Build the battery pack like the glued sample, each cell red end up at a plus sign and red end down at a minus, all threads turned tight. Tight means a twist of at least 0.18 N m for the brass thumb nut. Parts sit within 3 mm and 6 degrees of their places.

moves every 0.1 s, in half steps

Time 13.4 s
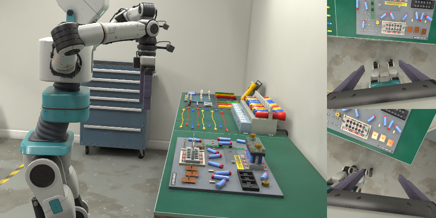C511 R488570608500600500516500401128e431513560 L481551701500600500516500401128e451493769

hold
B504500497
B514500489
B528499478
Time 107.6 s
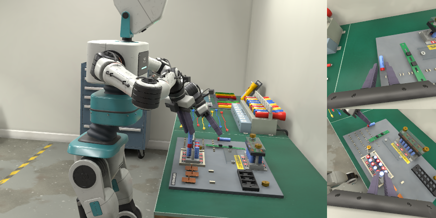C511 R533607659534588534570500428017e491553564 L578628754562579495492500400029e496554816

R500556500e488524497 L500512498
R500546498e492516499 L500512500
R500538500e494514498 L502516500
R500532500 L502520500
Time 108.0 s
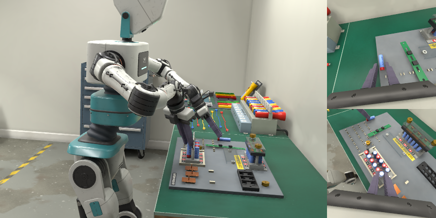C511 R533618659534587535570502429017e489558564 L578631753561579495492500400029e497555816

R500524500 L500520500
R500520500 L500516500
R500510500 L500510500
hold
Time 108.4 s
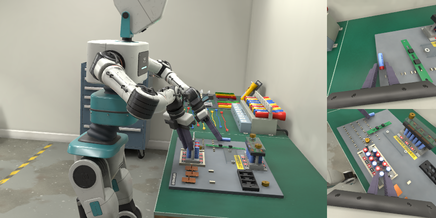C511 R534622659534587535570501429017e489560564 L579635753561579495492500400029e497557815

hold
R498500500500500500510 L500498500500500500471
R500500500500500500504
hold
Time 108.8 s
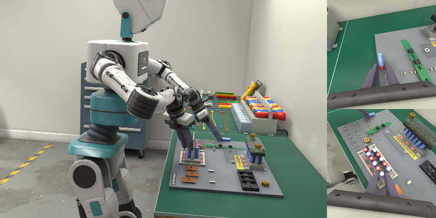C511 R533622659533587535570502429026e489560564 L578635753561579495492500400029e497557815

L500500500
hold
hold
R500496500 L500500500498500502500
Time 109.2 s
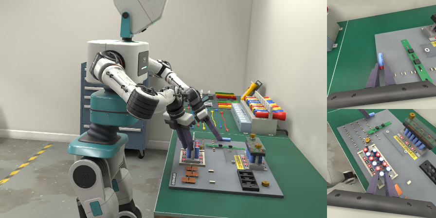C511 R534622659534587535570501429021e489560564 L578635753561579495492500400017e497557815

R500476500 L498494500495494514500
R500454496 L494484500490488527500
R506432479498496502500 L492464497488486531500
R515422459494490504500 L489442493488486533500
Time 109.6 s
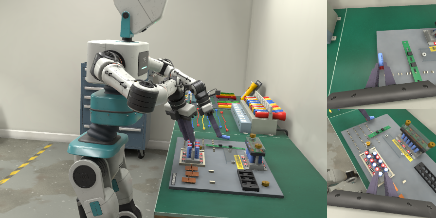C511 R534610656532588534572501430021e489555562 L577629753545589494502492400017e500554815

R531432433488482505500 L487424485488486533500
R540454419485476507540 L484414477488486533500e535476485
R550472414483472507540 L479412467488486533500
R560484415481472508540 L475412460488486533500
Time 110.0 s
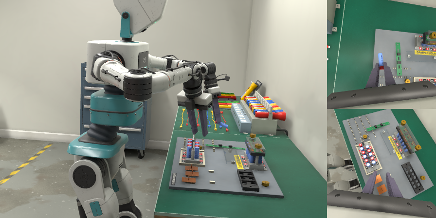C511 R544601638521593529583498445045e485546559 L573610747523597489515485402017e507550812

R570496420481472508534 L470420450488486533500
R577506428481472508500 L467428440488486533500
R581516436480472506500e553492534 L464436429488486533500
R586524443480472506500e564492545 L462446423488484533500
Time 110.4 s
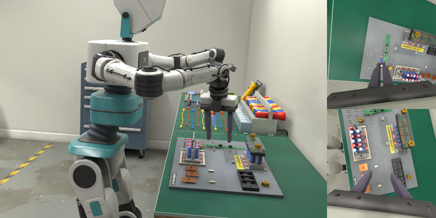C511 R559602624511597520592497462069e493544564 L566595735502598483528483406009e518547803

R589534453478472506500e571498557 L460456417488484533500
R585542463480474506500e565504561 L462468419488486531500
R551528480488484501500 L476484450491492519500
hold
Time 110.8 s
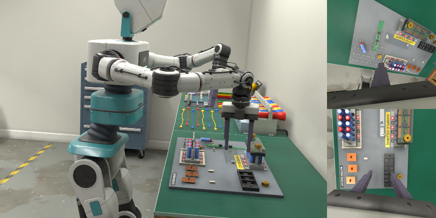C511 R575608616504599510598499480069e506544575 L559588720484595475541483410000e527546794

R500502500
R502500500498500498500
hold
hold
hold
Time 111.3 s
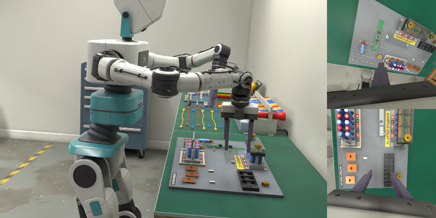C511 R575608616505599509598497480069e506544575 L559588720484595474541483410000e527547794

R524504496498496500500 L506498524500504504523
R548516492494492502500 L512504549503510508500
R552546492490486505500 L515536563505518512500
R543574491488482505500 L513568565507526517500
